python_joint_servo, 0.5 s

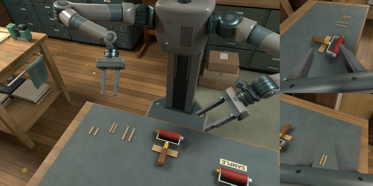R joints 114 57 -113 141 -141 63 85, 605 -199 234, 79 23 -57, 28 -96 0, 46. L joints 69 72 -67 121 -81 42 -16, 589 231 190, 43 -70 -57, -85 -52 0, 71. Torso joints 700. Camera 1150 226 915, -62 -31 -72, -37 93 -7
right.servo_j([1.984, 0.986, -1.970, 2.456, -2.454, 1.095, 1.490])
right.gripper.move(0.046)
left.servo_j([1.205, 1.254, -1.172, 2.114, -1.409, 0.733, -0.284])
left.gripper.move(0.071)
torso.move(0.700)

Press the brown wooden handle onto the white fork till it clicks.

left.servo_j([1.205, 1.251, -1.173, 2.116, -1.416, 0.732, -0.276])
